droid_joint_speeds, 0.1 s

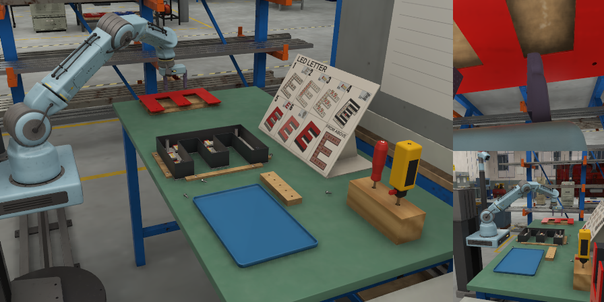R joints -17 49 30 68 -47 81 -68, 596 337 76, 1 0 -100, -100 -3 -1, 72. Torso joints 441. Base. Camera 122 -1405 622, 36 83 -42, 92 -39 1

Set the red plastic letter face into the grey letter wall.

[-0.01, 0.02, 0.00, -0.01, 0.00, -0.02, 0.01, 0.00, 0.000, 0.000, 0.000, 0.00]
